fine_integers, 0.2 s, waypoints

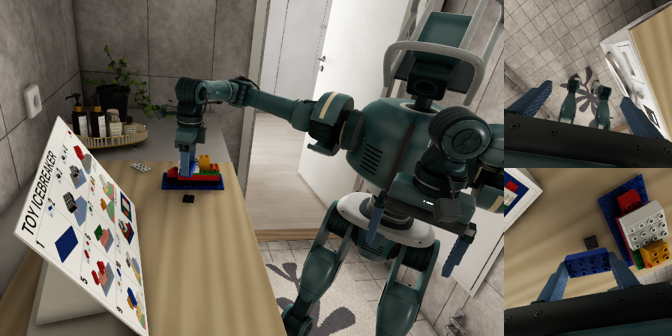R 331 -493 130, 0 0 -100, -88 -47 0, 62. L 438 79 222, 0 0 -100, 0 -100 0, 110. Base. Camera 957 57 562, -78 -43 -45, -53 84 12
33145,-49272,12951,-26944,16154,0,6241,43789,7876,22244,31411,5,13,11000,0,0,0

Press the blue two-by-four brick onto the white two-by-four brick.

28850,-52220,13751,-27871,14629,97,5380,43800,7877,22241,31415,6,21,11000,-11,-25,0
